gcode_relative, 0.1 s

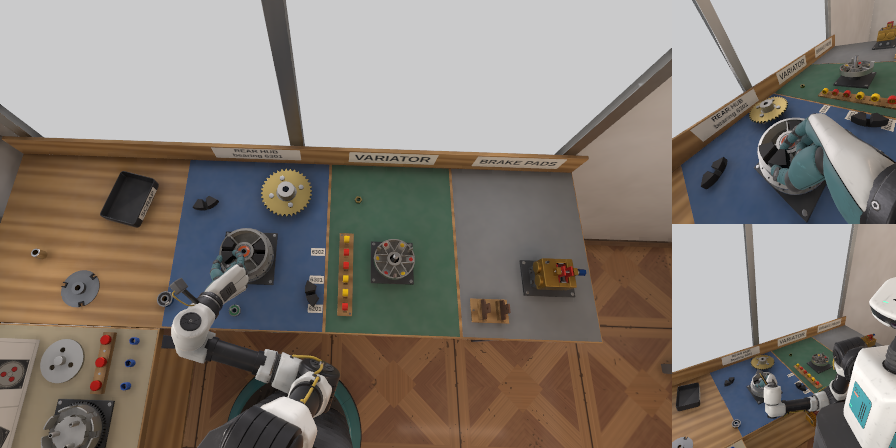R 311 -470 91, 54 -57 -61, -73 -69 0, 14, tips 15 26 124, 15 66 125, 7 45 63, -10 43 56, -22 42 50. Base. Camera -35 -345 1074, 11 -30 -95, -93 -38 1

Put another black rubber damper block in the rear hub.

G91 G1 X0.0 Y-0.3 Z2.0 A0.0 B0.0 C0.0 S16.0
M100 (thumb) -0.2 -3.1 0.5
M100 (index) -0.1 3.4 0.5
